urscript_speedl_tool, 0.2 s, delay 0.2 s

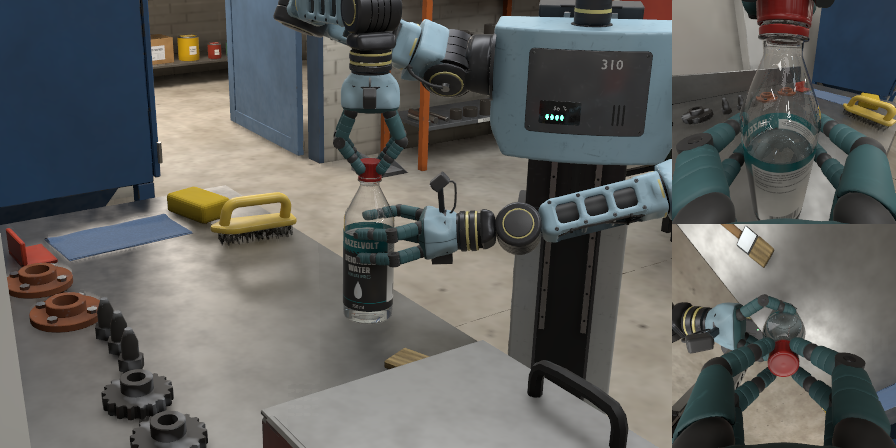R 48 374 1264, 0 100 0, -100 0 4, 14, tips 19 -17 129, 19 14 129, -19 16 129, -19 -16 129. L 47 487 1266, -98 11 17, 17 -1 99, 63, tips 19 36 130, 19 -43 131, -19 -44 131, -19 35 131. Camera 1497, 0 35 94, 100 0 0

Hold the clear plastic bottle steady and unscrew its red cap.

speedl(in_tool([0.001, 0.006, 0.000, 0.00, -0.01, 2.07]), a=5) # right
rq_move(185) # right
set_thumb([0.000, 0.000, 0.000]) # right
set_index([0.000, 0.005, 0.000]) # right
set_middle([0.000, 0.000, -0.001]) # right
set_ring([0.000, -0.002, 0.001]) # right
speedl(in_tool([0.000, 0.000, 0.000, 0.00, 0.00, 0.00]), a=5) # left
rq_move(145) # left
set_thumb([0.000, 0.000, 0.000]) # left
set_index([0.000, 0.000, 0.000]) # left
set_middle([0.000, 0.000, 0.000]) # left
set_ring([0.000, 0.000, 0.000]) # left
